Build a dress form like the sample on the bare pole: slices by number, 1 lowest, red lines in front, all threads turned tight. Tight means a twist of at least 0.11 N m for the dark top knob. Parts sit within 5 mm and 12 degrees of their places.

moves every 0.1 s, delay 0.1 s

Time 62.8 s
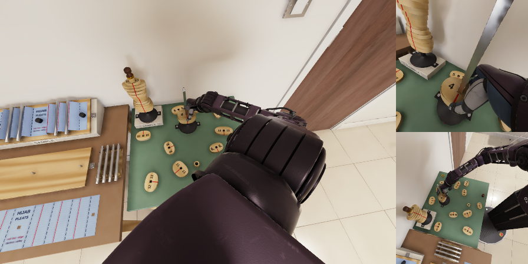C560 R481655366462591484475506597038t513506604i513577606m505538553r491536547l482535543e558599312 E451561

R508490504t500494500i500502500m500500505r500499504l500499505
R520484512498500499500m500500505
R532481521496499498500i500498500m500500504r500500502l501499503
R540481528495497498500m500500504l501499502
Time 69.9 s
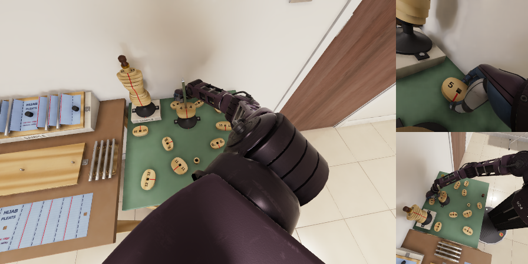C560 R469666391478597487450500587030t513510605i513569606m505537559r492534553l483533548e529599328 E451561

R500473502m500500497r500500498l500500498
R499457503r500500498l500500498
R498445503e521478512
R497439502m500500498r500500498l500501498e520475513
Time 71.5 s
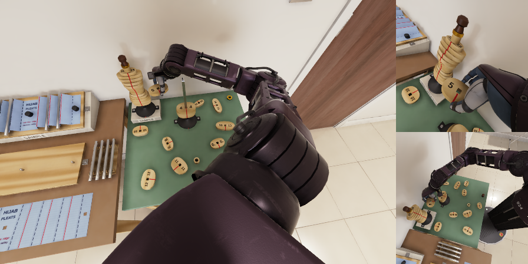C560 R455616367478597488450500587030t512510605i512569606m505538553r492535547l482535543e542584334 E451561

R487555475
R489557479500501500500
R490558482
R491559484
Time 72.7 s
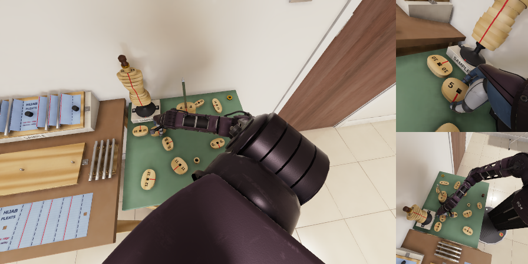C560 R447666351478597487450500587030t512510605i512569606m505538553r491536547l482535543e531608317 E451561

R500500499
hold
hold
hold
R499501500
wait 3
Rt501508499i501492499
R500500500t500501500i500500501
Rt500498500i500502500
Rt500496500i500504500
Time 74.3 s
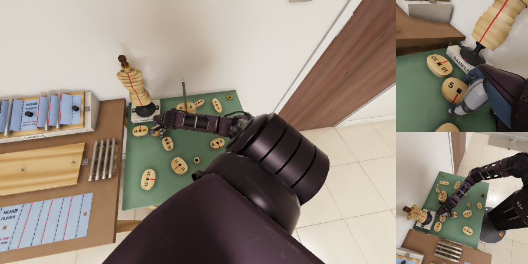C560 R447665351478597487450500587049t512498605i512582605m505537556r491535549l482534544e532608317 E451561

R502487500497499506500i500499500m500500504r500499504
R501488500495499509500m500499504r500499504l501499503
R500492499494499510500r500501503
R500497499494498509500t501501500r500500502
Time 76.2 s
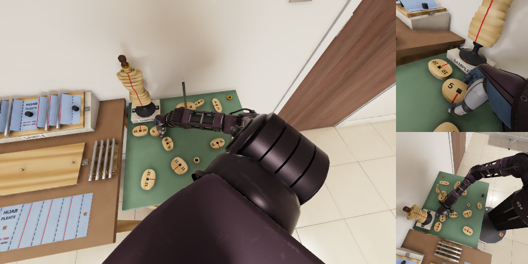C560 R447666351464591478448500585037t513505605i512572605m505536562r491534555l482532550e535606318 E451561

hold
Rt500509500i500495500
Rt500510500i500488500
Rt500510500i500489500
Rt500499500i501498500
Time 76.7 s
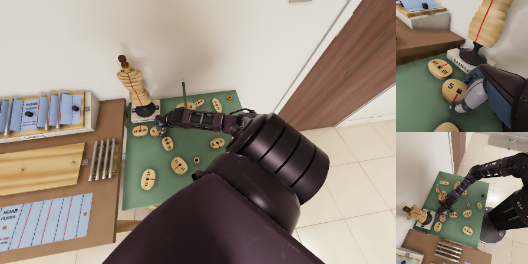C560 R447666351464591478448500585031t513509605i512569606m505536562r491534555l482532550e535606318 E451561

Rt500506499i501494499m500500499r500500499l500501499
Rt500512499i501488499m500500497r500500497l501500498
R500495499t500516498i501486498
R501487498500501501500t500517498i501484498m500500497l501500498
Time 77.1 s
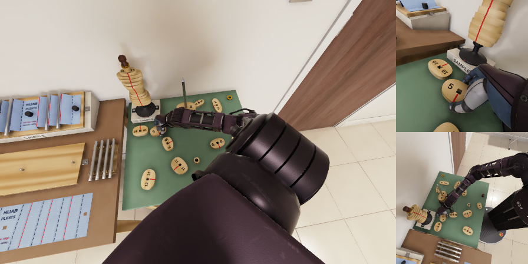C560 R447665351464591478448500585031t513509605i512568605m505536560r492534553l482533548e535606318 E451561

R506472494500505501500t501517498m500500497r500500498l501500498
R513457487500510500500r500500498
R521444483500513500500m500500497r500500498l500500498
R526438480500514500500e533486498
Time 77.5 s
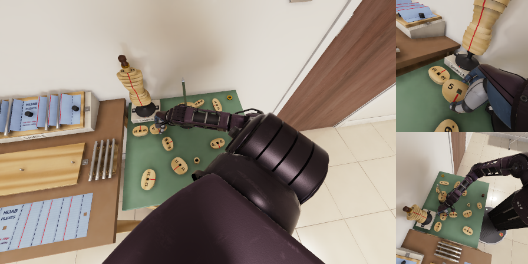C560 R451651348462591482457500590030t512509605i512568605m505536557r492533551l483533546e543605316 E451561

R528434483500511500500m500500497r500500498l500500498
R526432487500507500500
R523431494500502500500
R521430500500497499500t502516498m500501499r500501498l500501499
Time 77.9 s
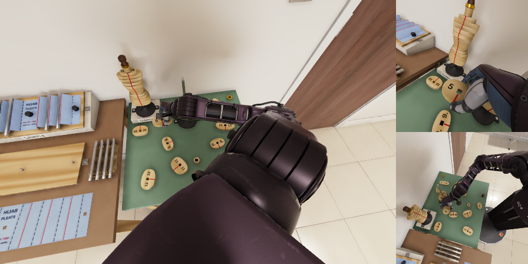C560 R461626343459590487468499595030t512509605i512568605m505536554r492533549l482533545e554595320 E451561

R520430507500495499500
R520431514499495499500
R520436523499497500500
R521444531500500500500
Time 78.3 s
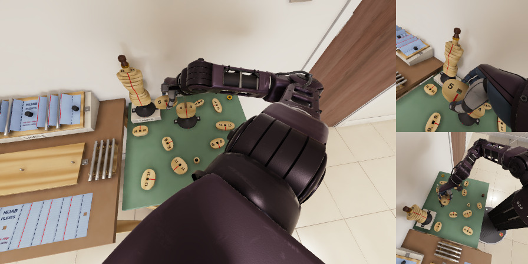C560 R469600348461591484463500593031t513509605i512568605m505537553r492534548l482534544e562573328 E451561

R522460538500504500500
R525482541500507500500
R524500537500507500500
R519510527500506500500
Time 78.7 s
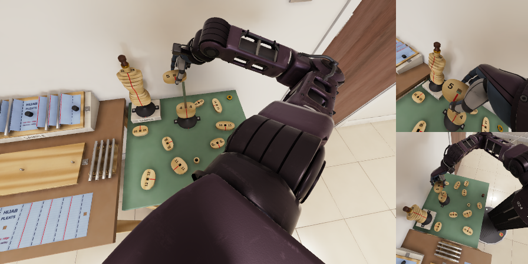C560 R479591363460590486469500595031t513509605i512568605m505537553r492534548l482534544e566571326 E451561

R512510515501504500500
hold
hold
hold
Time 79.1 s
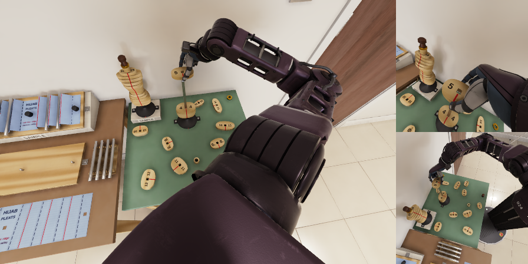C560 R482593367459591488472500596031t513509605i512568605m505537553r492534548l482534544e567574324 E451561

hold
R499500500
R499502500
R498506500500501499500
R497509499
R498510499500501500500t500516498i502484498r500501499l500501499
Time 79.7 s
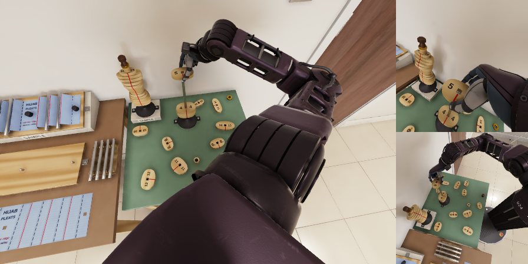C560 R482594367459591488472500596031t513509605i512568605m505537553r492534548l482534544e566574324 E451561

R499512499
R499513499
R499515499
R499519499r499501500
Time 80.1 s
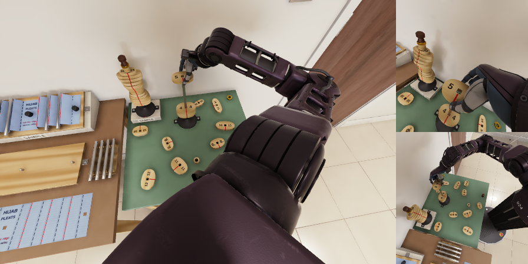C560 R481599367459591489473500596030t513510605i513568605m505537553r492535547l482535543e566576323 E451561

R499530500e501510493
R499542500
R500551499
R499555499
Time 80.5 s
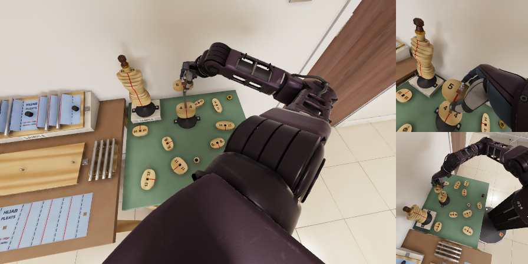C560 R481612367459591489473500596031t513509605i513568605m505537553r491536547l482535543e566582319 E451561

R499554499
R499552499
R500545499
R500532499
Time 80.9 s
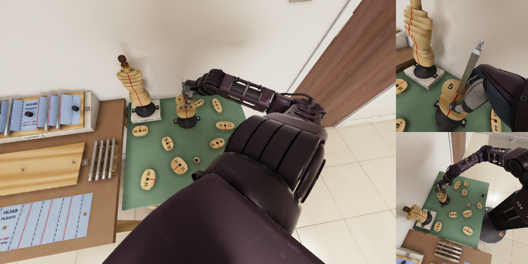C560 R481630367459591488473500596031t512509605i513568605m505537553r491536547l482535543e564590315 E451561

R499519499
hold
hold
hold
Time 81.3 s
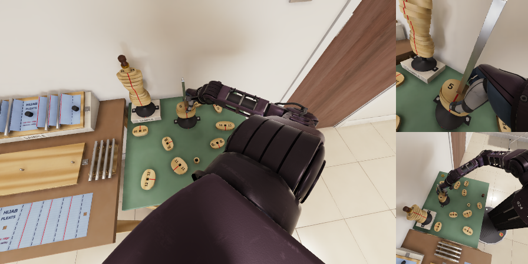C560 R481639367459591489473500596031t513509605i513568605m505537553r491536547l482535543e562594313 E451561

Rt501508499i501492499
R499499500t499500500i500499500
Rt500498500i500502500
Rt500496500i500504500
Rt500490500i500511500m500499502r500500501l500500501
R500499499m500500505r500499504l501498502
R503493500500499500500t500494500m500499506r500499503l500498504
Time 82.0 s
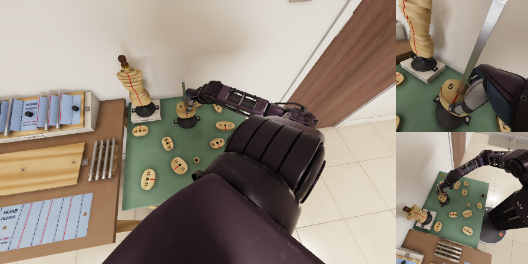C560 R481639367459591489473500596042t512502605i513576606m505537554r491536548l482535543e562594312 E451561

R507484501500497499500t500499500i500502500m500500505r500499505l500499503
R515469501499491497500m500500504r500500503l500500502
R522457500499484496500m500500503r500500503l500501503
R528452494499477495500
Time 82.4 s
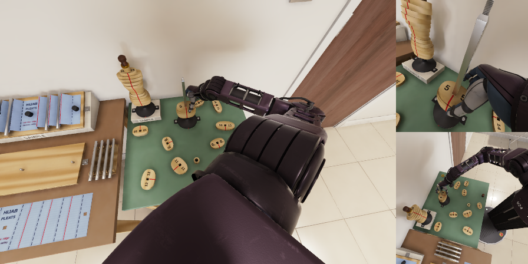C560 R486632367462591485466501594047t513499605i513580605m505537560r491535553l481533547e569582317 E451561

R530456485500474496500r500500502l501500501
R536469475500477498500m500500501l501500501e526490472
R544484468500482501500e524522450
R550504464500489503500r500499501e519541434
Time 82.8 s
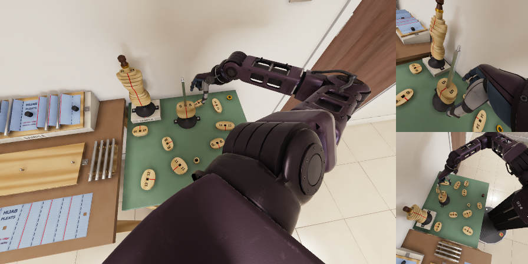C560 R498617361472593476440503580046t513499605i513580606m505536562r491535555l482533549e579574309 E451561

R548521461500494504500l500499501e513540430
R539539462499499504500
R529552464499502503500
R518560469499503502500
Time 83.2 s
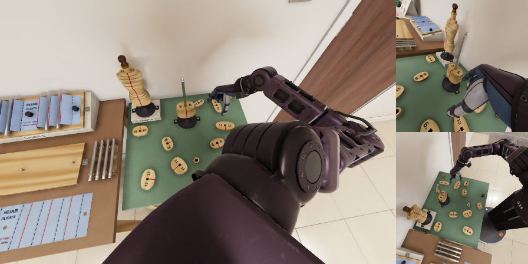C560 R515626347468591474435499576046t513499605i513580606m505536563r491534556l482533550e582587285 E451561

R509563472499504501500
R502563475499504500500
R497558479499503499500
R496545485499502499500
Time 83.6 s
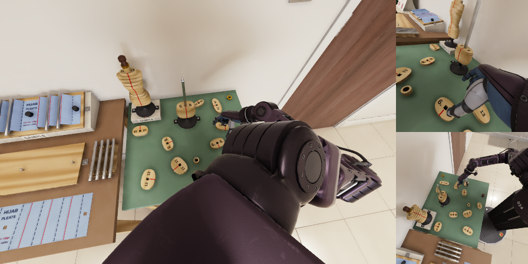C560 R519650337466590474439499579046t512499605i513580606m505536563r491534556l482533550e577596273 E451561

R496530490
R497515495500501499500
R498505498
hold
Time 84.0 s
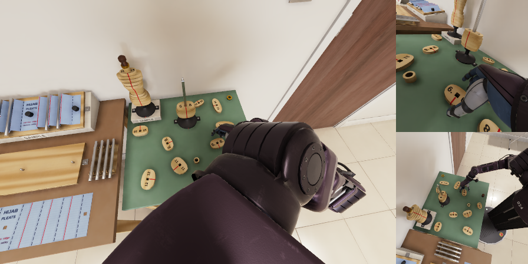C560 R518660333466591474440500580046t512499605i513580606m505536563r491534556l482533550e575599271 E451561

hold
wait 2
R498499501
hold
hold
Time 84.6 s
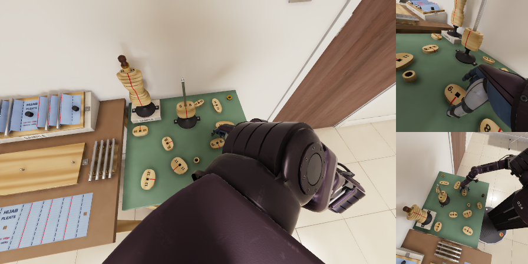C560 R517660334466591475440500580046t512499605i513580606m505536563r491534556l482533550e575599271 E451561

hold
R499507500t500504500i500496500
R499514501
R499515501t500504500i500496500
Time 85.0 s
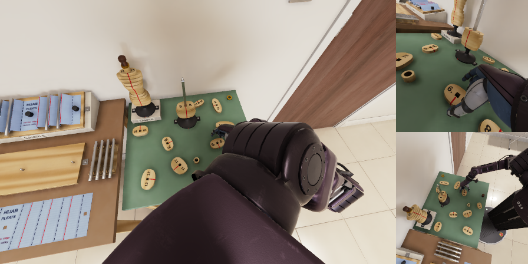C560 R517663334466591475440500580042t513502605i513577606m505536563r491534556l482533550e574600272 E451561

R499511500t500504500i500496500
Ri500496500
R499502499t500503500i500496500m500500499
Ri500499500m499500500
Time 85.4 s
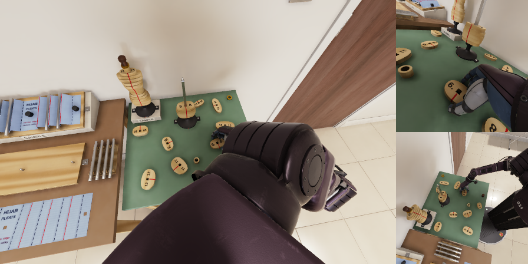C560 R517665334466591475440500580037t513505605i513573606m505536563r491534556l482533550e573601272 E451561

Rt500504500i500495500m500500499r500500499
R499500500t500499500i500500499m500500501r501500500
Rt500504500i500495500m501500500r500500499
Rt500508500i500492500r500500501
Rt500511500i500489500
Rt500506500i500498500
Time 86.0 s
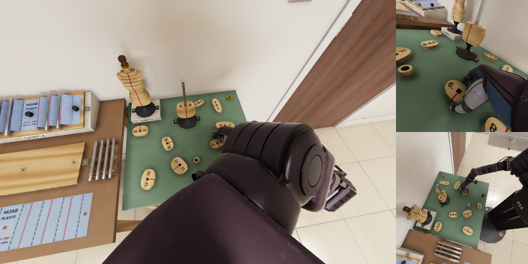C560 R517666334466591475440500580028t512510605i513566605m506536562r492534555l482533550e572601272 E451561

Rt501504499i501495499r500500499
Rt501509498i501489498m500500498r500500497l501500498
Rt501514498i502483497m500500497
Ri502485498
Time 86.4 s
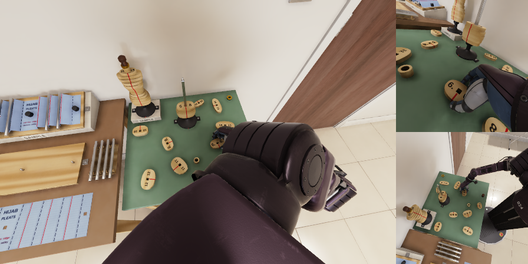C560 R517666334466591475440500580027t513511604i513565605m506536561r492534554l482533549e572601272 E451561

R498496500t501516498i502484497m500500497r500500498l501500498
R497488500r500500498
R492476502m500500497r500500498l501500498
R485463503500501500500r500500498l500500498
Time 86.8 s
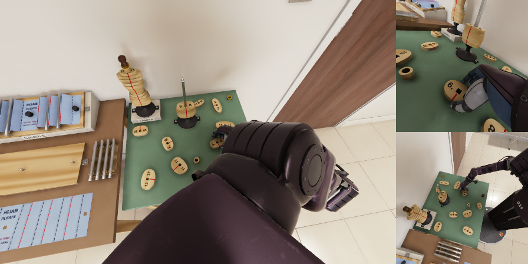C560 R517663334466591474440500580027t512511604i513565605m506537558r492533552l483533547e573601272 E451561

R477454505
R472449507m500500497r500500498l500500498
R469449509
R467450509e496502523
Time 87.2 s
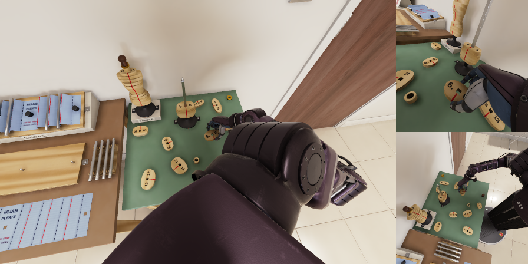C560 R507643337466591475441500580027t512511604i513565605m506537554r492533550l482533545e576597277 E451561

R467451509m500501499r500501498l500501499
R467451510
R468450511
R469450512500499500500
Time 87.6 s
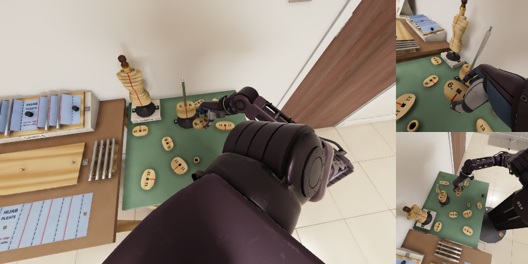C560 R495624341466591475441500580027t512511604i513565605m506537553r492534548l482534544e573597289 E451561

R471450513e493480552
R472450515500498500500e495469556
R474449517e494461556
R477450521e494452552
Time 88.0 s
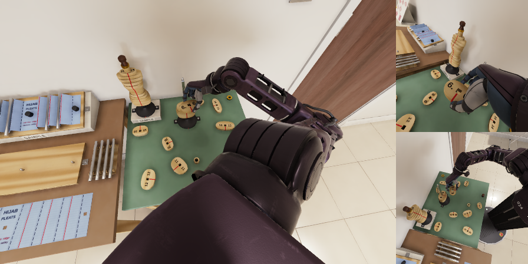C560 R486608345467591474439500579027t512511604i513565605m506537553r492534548l482534544e571591304 E451561

R483455526500502501500e492455542
R489464531500506501500
R496477535500510501500
R502493536500514500500
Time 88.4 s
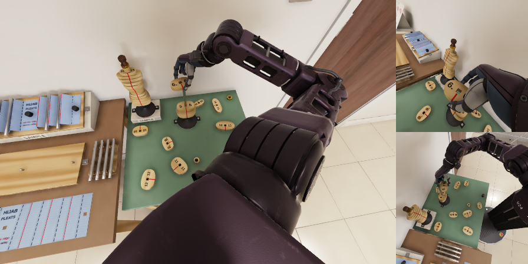C560 R481591358465591476444500583027t512511604i513565605m506537553r492534548l482534544e568572323 E451561

R503503531500515500500t503516497i501485497m500500499r500501499l500501499
R501508520501512500500
R499506510501507500500
R498504503
